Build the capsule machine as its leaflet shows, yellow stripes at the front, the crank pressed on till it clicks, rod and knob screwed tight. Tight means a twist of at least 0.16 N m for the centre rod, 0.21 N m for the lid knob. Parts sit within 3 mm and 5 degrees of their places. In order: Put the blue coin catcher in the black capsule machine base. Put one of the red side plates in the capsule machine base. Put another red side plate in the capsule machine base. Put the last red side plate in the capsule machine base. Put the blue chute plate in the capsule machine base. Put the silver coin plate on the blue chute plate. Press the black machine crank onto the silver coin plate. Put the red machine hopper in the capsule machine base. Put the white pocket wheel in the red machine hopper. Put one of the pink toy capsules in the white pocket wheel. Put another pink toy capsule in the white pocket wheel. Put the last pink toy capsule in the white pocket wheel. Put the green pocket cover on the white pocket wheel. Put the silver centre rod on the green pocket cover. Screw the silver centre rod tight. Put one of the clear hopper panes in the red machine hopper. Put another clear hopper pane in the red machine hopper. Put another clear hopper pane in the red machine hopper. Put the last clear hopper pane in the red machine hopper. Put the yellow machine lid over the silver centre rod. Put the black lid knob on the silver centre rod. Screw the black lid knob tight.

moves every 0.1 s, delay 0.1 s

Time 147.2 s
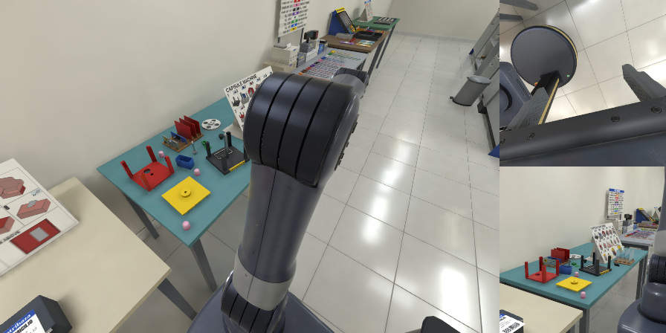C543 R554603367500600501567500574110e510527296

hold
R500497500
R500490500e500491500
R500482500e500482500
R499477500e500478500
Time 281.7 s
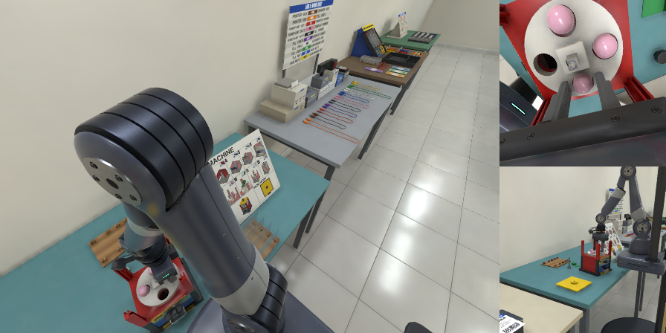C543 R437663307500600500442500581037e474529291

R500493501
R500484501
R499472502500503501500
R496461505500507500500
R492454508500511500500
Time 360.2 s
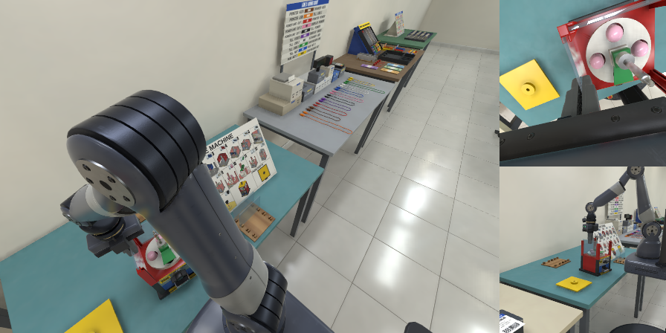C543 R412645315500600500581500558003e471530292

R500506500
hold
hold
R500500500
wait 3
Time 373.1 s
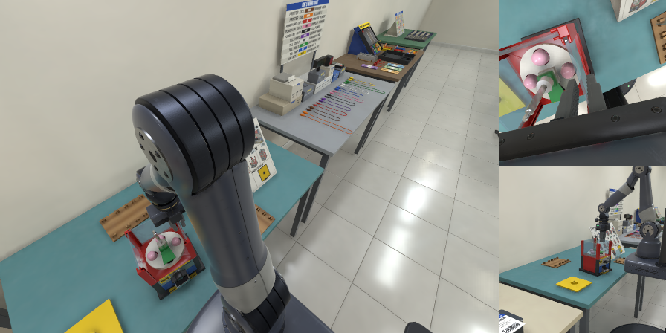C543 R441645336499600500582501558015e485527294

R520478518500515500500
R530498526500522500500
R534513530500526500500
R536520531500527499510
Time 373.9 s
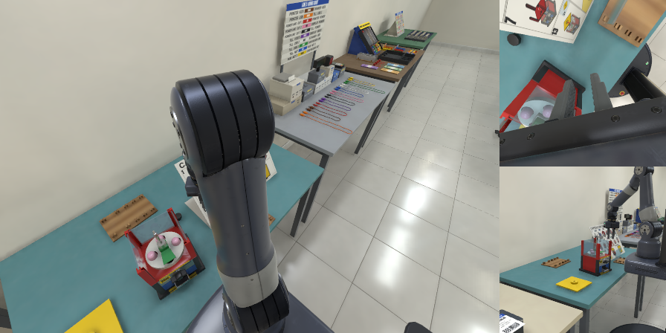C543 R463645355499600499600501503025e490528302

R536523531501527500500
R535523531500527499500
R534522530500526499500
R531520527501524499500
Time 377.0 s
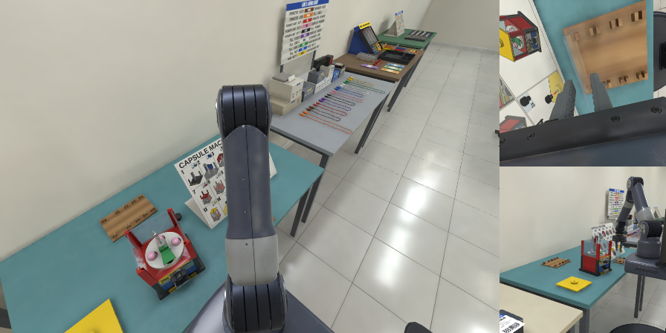C543 R492677381500600500574500432020e495545337

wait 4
R500500500
hold
hold
R500491500
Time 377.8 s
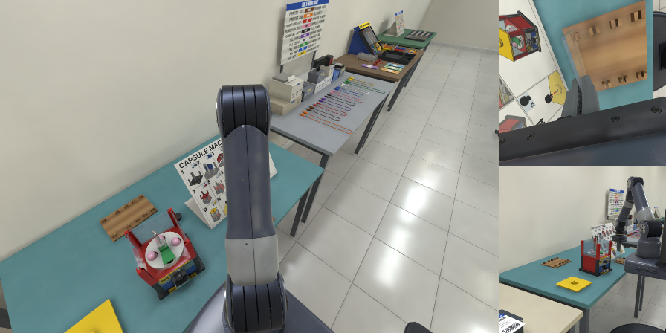C543 R492677381500600500574500433003e495545337

R500482499
R498478497
R495476493500501500500
R489471485499502500500
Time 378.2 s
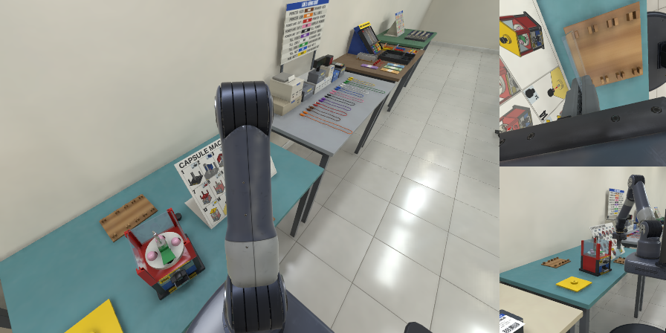C543 R491671380500600500574500433003e495542333

R483465476500502500500
R478459470500502500500
R475454466500503500500
R473452465499503501500
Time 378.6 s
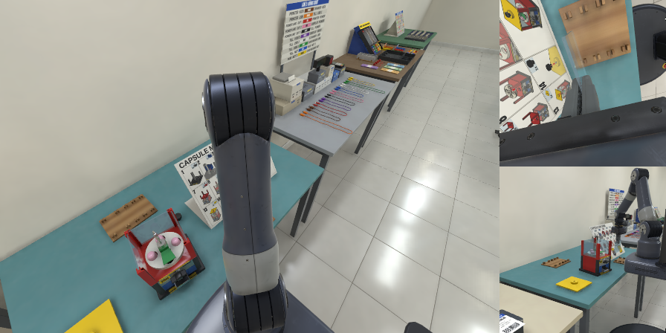C543 R486658373500600500572500431003e494533316

R473453465499503501500
R473452466500503500500
R474452466500503500500
R473452465499503501500
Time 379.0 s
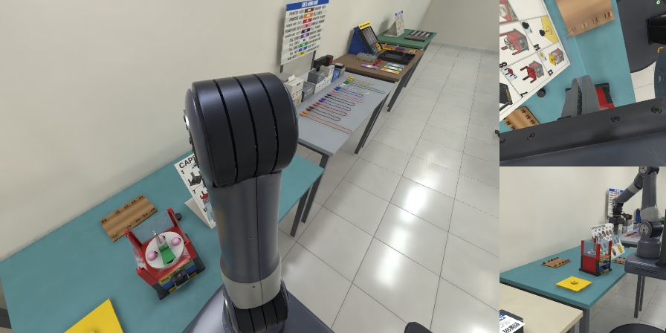C543 R474637358500600501569500427003e496526292

R472455464499503501500
R468467460499504500500
R464480455499504500500
R462492452499504501500
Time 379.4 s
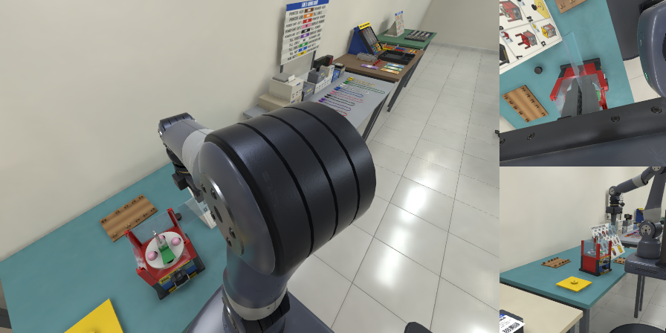C543 R459616340500600501565500424003e504525275

R462499452499504501500
R466504457499504501500
R472507466499503501500
R480509476499502501500
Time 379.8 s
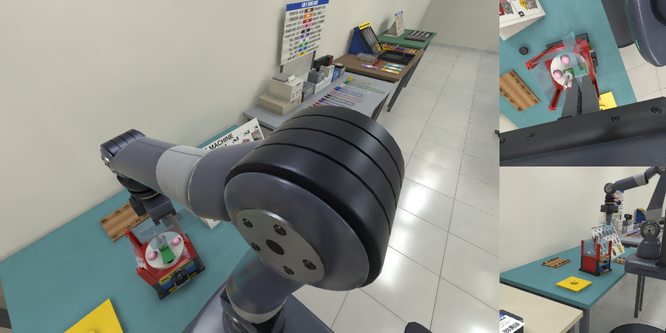C543 R443615319500600500560500420003e508525275

R488510485
R494506494500501501500
hold
hold
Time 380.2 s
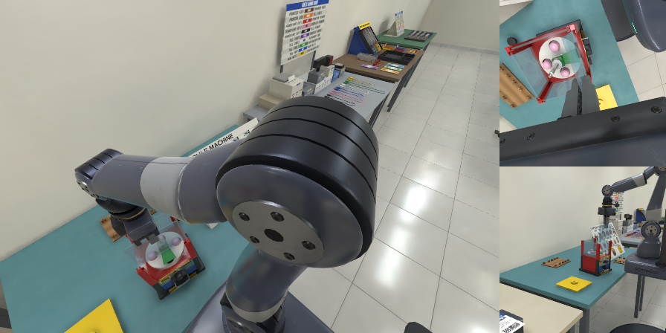C543 R437618312499600500558501419003e506525277

hold
R500500500
R500501500
R501505500
R501510499500500499500
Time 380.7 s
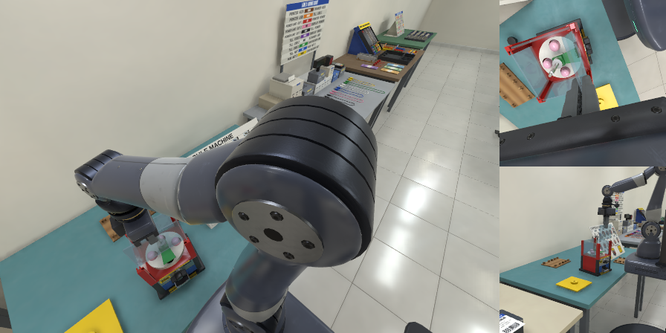C543 R437619312499600500558501419003e506525277

R500511499
R500511500
R501510500
R500510500
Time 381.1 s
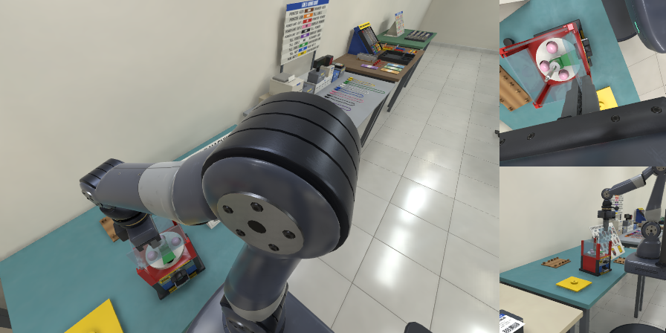C543 R437624311500600500558500419003e504525278

R500515500
R501520500
R501524500
R500527500
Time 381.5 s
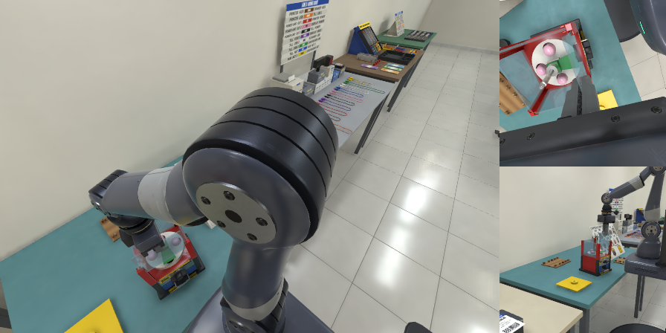C543 R437631311500600500558500419003e500525280

R500527500
R500526500
R500522500
R500516500
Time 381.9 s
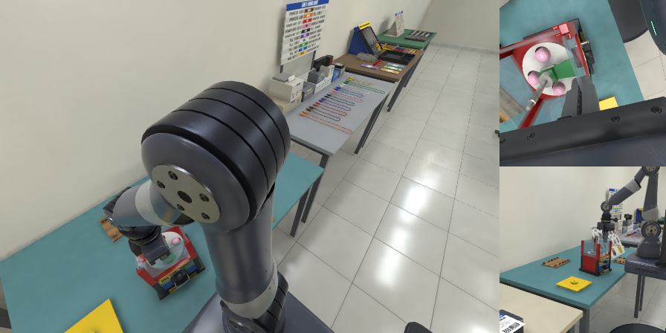C543 R437642311500600500558500419003e492525284

R500512500
R500508500
R500504500500499500500
hold
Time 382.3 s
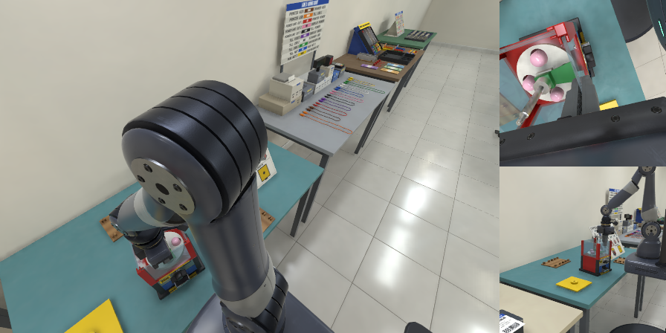C543 R437648311500600500558500419003e487526286

R500501500500500500500
hold
R500500500
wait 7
R500500500500500500514
R500500500500500500512
hold
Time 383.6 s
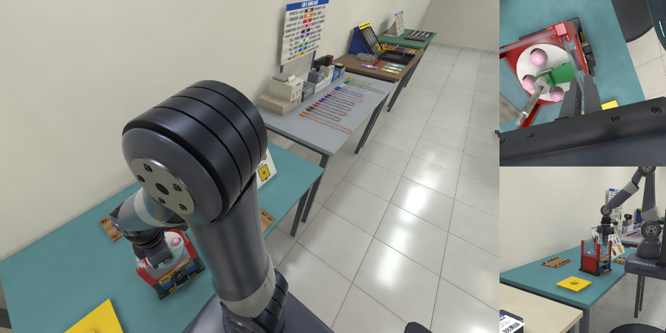C543 R436648311500600500558500419012e487526287

hold
hold
R501493500
R501483500
R497473498500498500500
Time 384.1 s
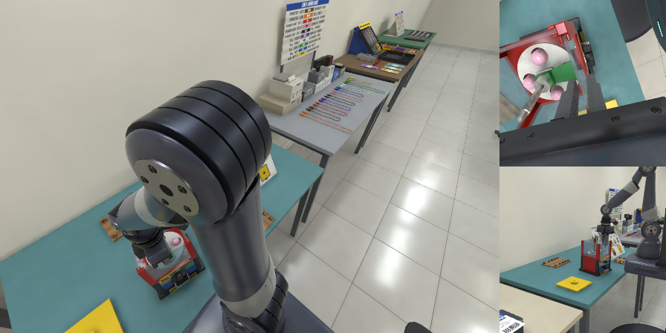C543 R437646311500600500558500419015e488526286

R491466493500495500500
R480471486500491500500
R469485478500486500500
R463503474500483499500
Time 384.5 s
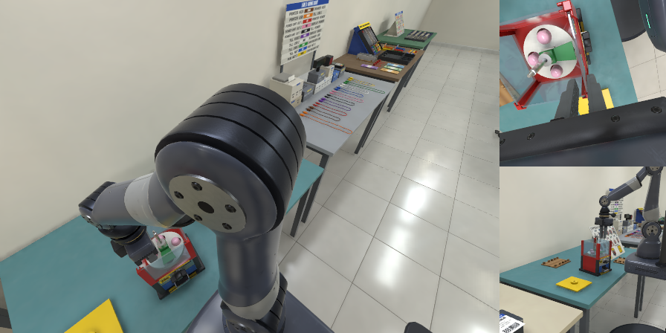C543 R430634307499600500567501425015e495525282

R462516473499483500540
R464526474499483500540
R466532475499484500540
R466535475499484501540
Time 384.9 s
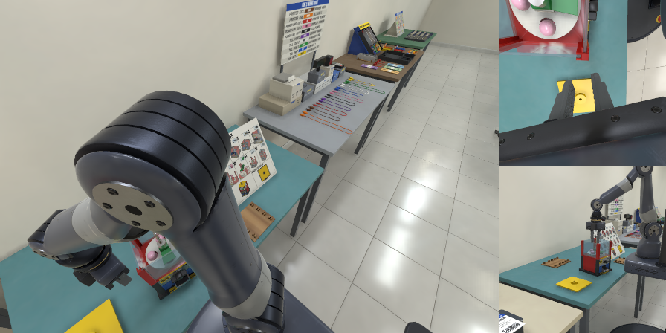C543 R414641295500600500584500445031e480527284

R467535476500485501534
R468534477500485501500
R468534477499485501500
R467534477499485500500
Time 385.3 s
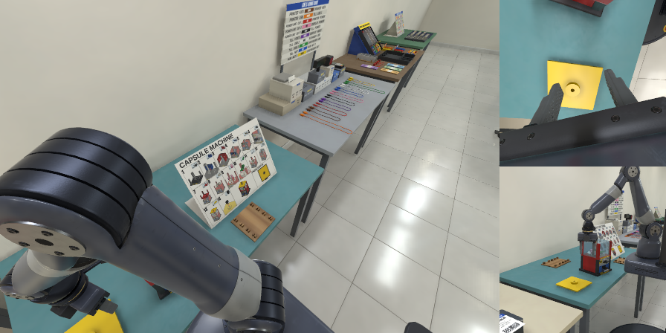C543 R399657284500600500594500466067e459535282

R468534477500485500500
R469533478500485501500
R472530480499487501500
R479524484499490501500
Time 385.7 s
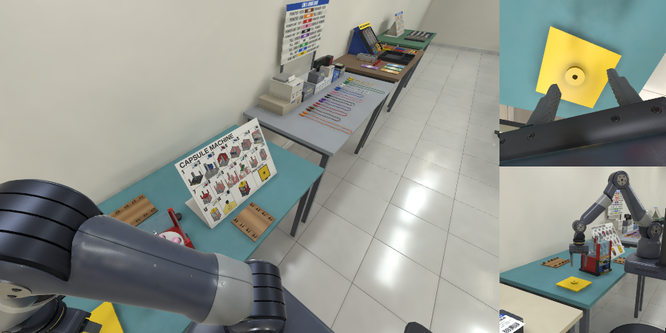C543 R385671274501600500599499488069e441547277

R486517489500493501500
R492509494500496501500
hold
hold
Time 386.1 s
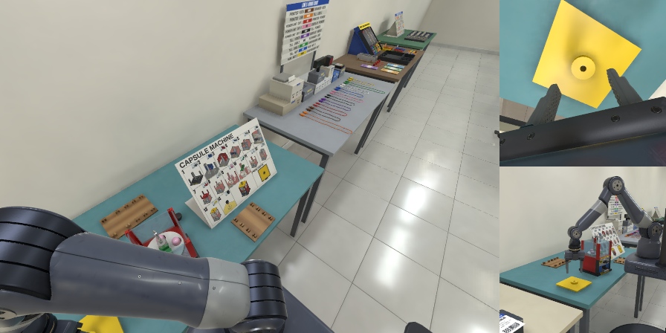C543 R379678270500600500600500497069e434554274

hold
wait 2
R502499501
hold
hold
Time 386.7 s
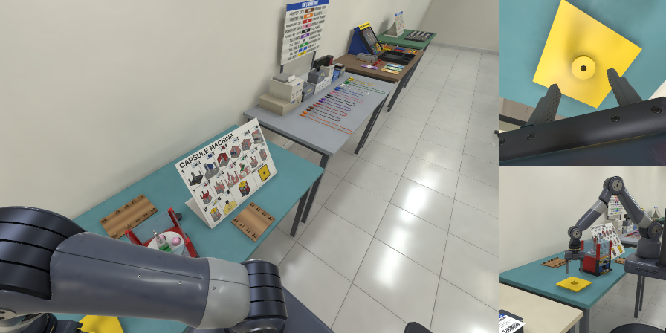C543 R379678270500600500600500497069e434554275

R501500501
R501508501
R502517500
R502522500
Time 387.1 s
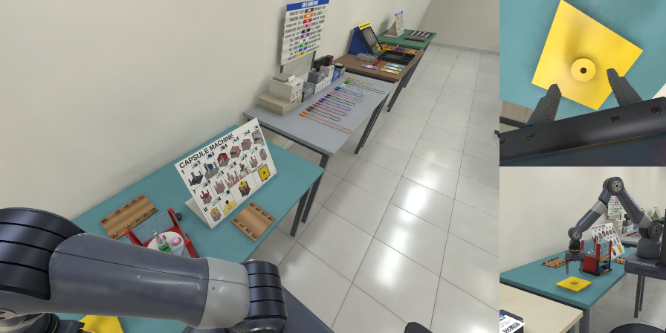C543 R379679270500600500600500497069e433555275

R501523500
R501521500
R501517500
R501512500
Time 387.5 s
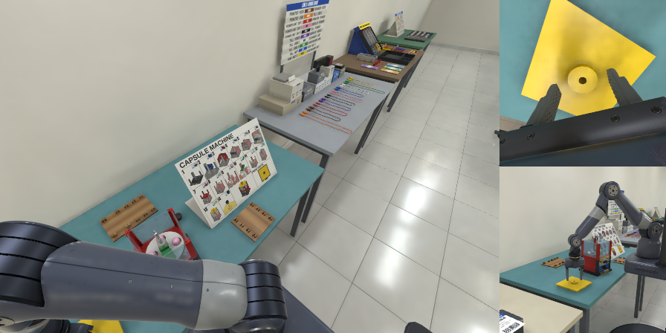C543 R379690270500600500600500497069e428561274

R501508500
R500504500
hold
R501499501
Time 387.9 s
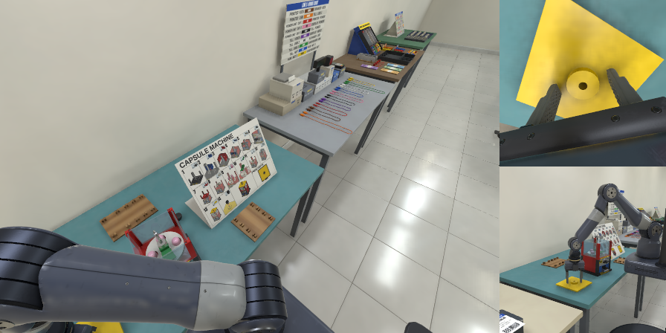C543 R379694270500600500600500497069e426564274

R502499501500499500465
hold
R501499500
hold
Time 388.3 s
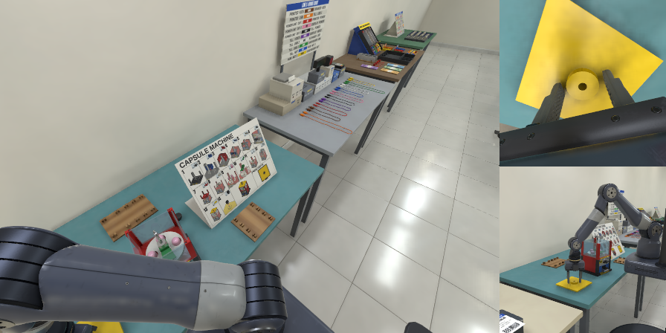C543 R379694270500600500600500498053e426564274

hold
hold
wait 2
R501491500
R501482501
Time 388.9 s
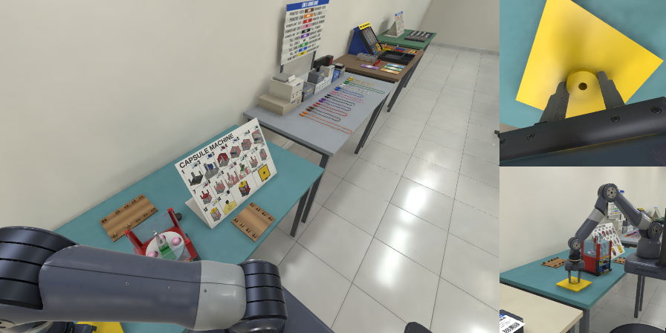C543 R379693270500600500600500498044e426564274

R503474504500501500500
R507470508
R512462513500501500500
R515456517
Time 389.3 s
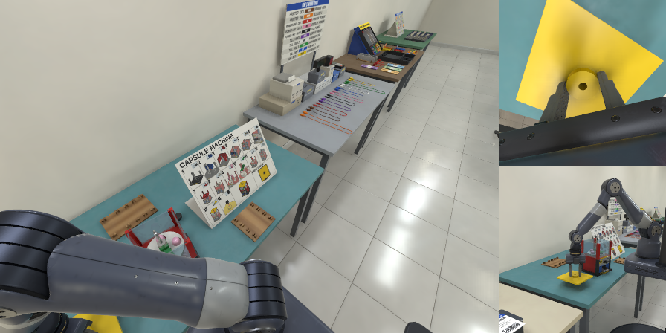C543 R381682273500600500600500497043e431557275

R516454518500501500500
R516453518500502500500
R516453519
R516452519500501500500
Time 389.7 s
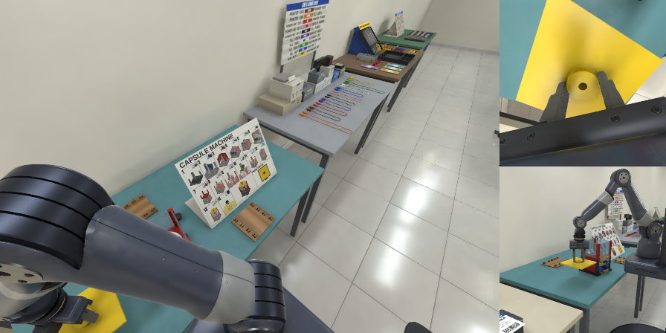C543 R388662280500600500600500495043e445543280

R516453518500501500500
R516453519500502500500
R517453520
R519456522500502499500
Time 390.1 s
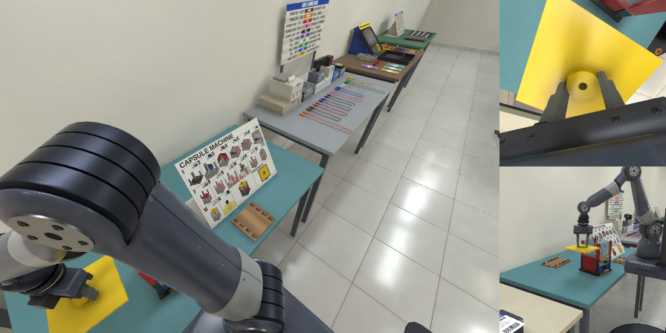C543 R395641289499600500600501493043e461533283

R524465528500502499500
R529474534500502500500
R531479536500503500500
R532481538500503500500
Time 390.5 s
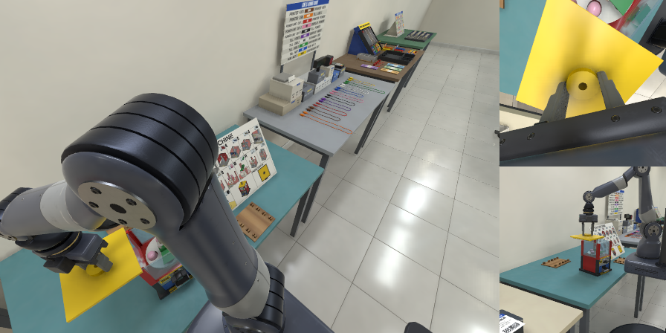C543 R406627301500600499599500490043e477528285

R533484538500503500500
R533489539501503500500
R530501535501502500500
R525511529500502500500
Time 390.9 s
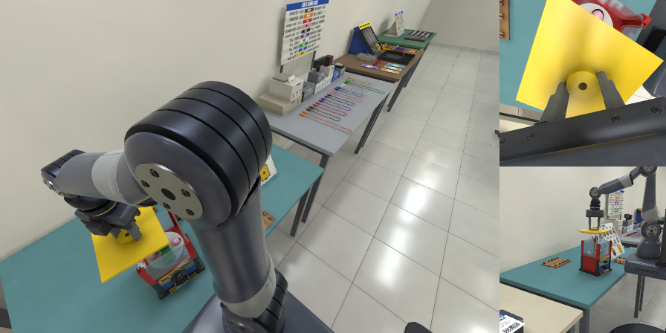C543 R420622318499600500599501486043e488526285

R518512522
R512508514
R506504507501501499500
hold
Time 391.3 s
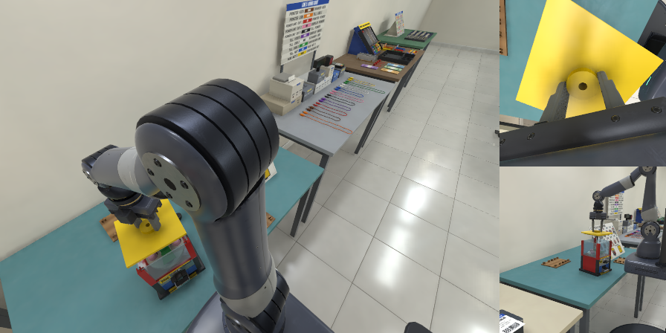C543 R427627325499600499599501484043e489526287

R500499500500500500500
hold
R501499500
R501501500
R501504500
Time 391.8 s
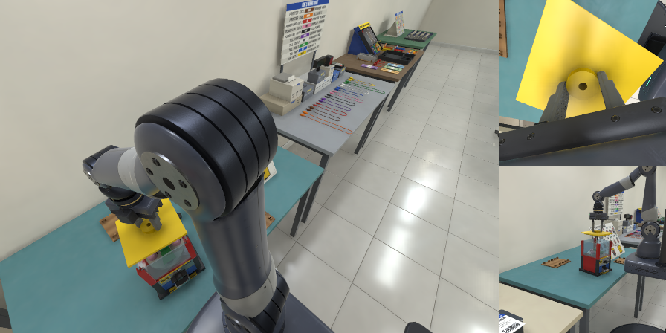C543 R427627326500600500599500484043e489526287

R501505500500499500500
R501505500
R501504500
R501504500
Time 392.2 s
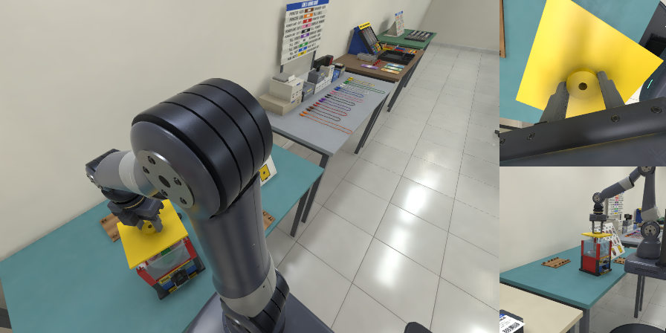C543 R427630326500600500599500484043e488526288

R501504500
R500504500
R500504500
R501505500
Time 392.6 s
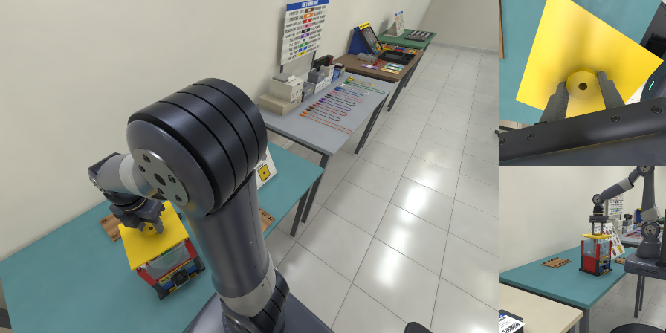C543 R427632326500600500599500484043e487526288

R501505500
R501504500
R500504500
R500504500
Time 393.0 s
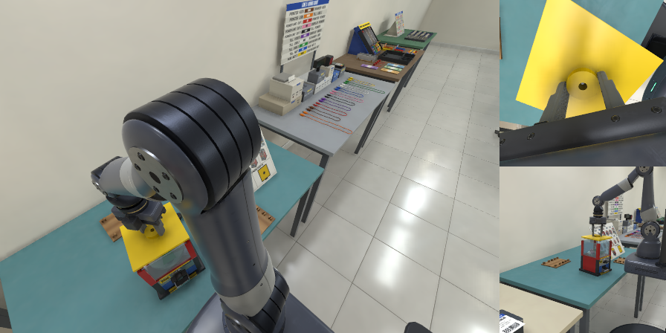C543 R427634326500600500599500484043e486526289

R501504500
R501504500
R501504500
R501504500
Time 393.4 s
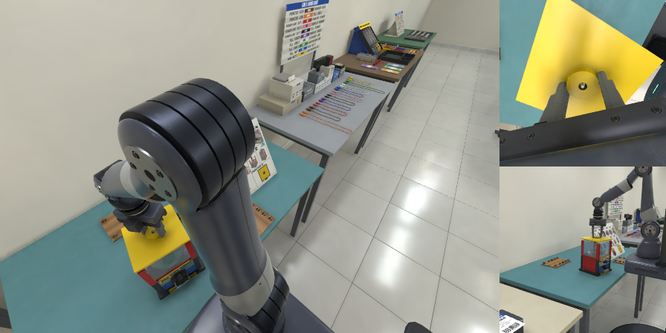C543 R427637326500600500599500484043e484527290

R501505500
R500505500
R500503500
hold
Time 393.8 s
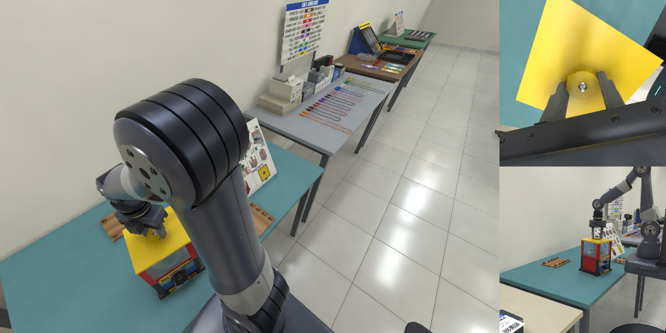C543 R427639326500600500599500484044e483527291

R501501500
hold
hold
R500499500
hold
hold
R501499500
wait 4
R500500500500500500514
R500500500500500500511
hold
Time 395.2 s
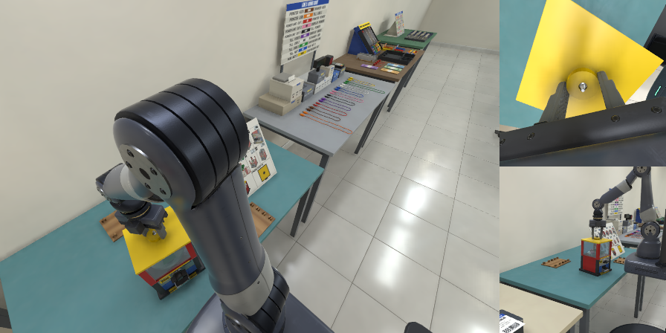C543 R427639326500600500599500484048e483527291

hold
R501497500
R501490501500499500500
R500483505500496500500
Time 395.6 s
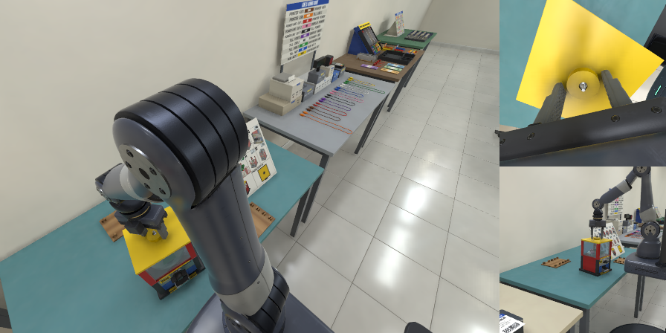C543 R427639326500600500599500484054e483527291

R498479517500485500500
R496480529500473500500
R494489538500465500500
R493499541500462500500
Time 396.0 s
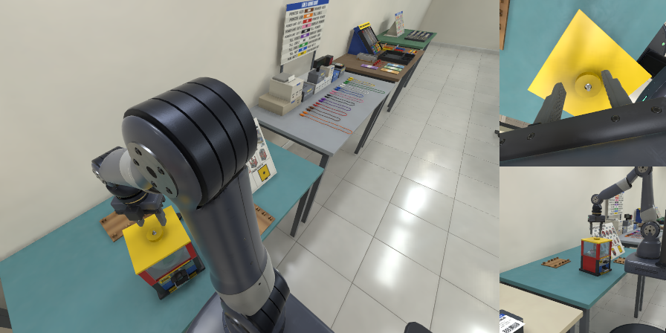C543 R426632331500600500600500501054e484527291

R492505544500460500500
R493510543500460500500
R494521538500464500500
R495532532501469500500
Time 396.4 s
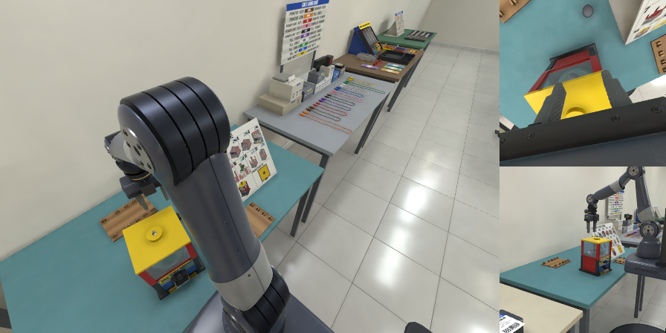C543 R423633352500600499579501562054e476531302

R496540527501474500500
R496543524501478500500
R496545521500480500500
R497546518500482500500
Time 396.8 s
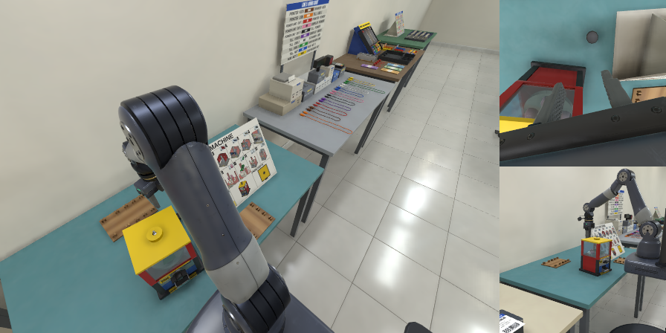C543 R420649364500600500547500588054e467539315

R498548514501486501500
R498548512501489501500
R499543510500491500500
R499537508500492500500
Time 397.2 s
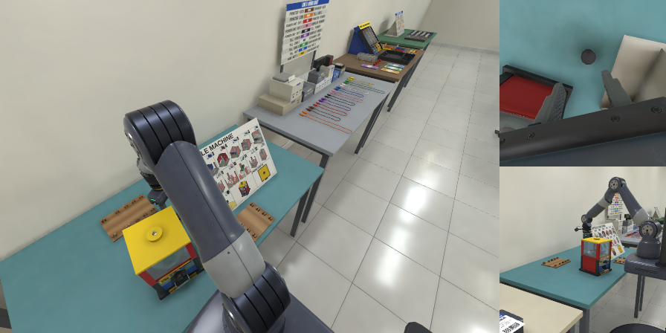C543 R419668371500600500528500596054e458550327

R500527505501494501500
R500516503501496501500
R501507501
hold
